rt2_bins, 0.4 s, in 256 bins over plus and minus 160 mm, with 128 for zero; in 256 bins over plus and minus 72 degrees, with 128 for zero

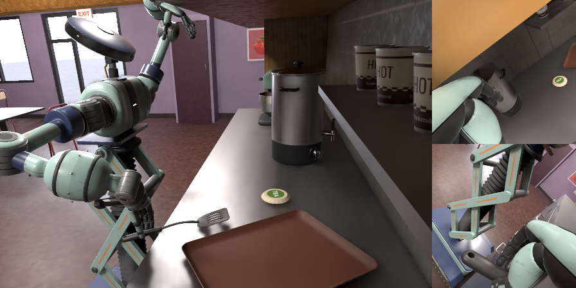R 313 -439 906, 8 3 -100, -33 94 0, 20, tips 15 25 125, 21 60 126, 4 60 125, -12 58 123. L 301 97 1462, 0 0 -100, -100 0 0, 96, tips 15 12 123, 21 -106 124, 4 -106 125, -13 -107 122. Camera 718 -1185 1431, -20 93 -31, 98 20 -5

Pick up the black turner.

0 128 128 128 128 128 128 186 128 125 128 128 132 128 128 132 128 128 132 128 128 128 128 128 128 128 0 128 128 128 128 128 128 128 128 128 128 128 128
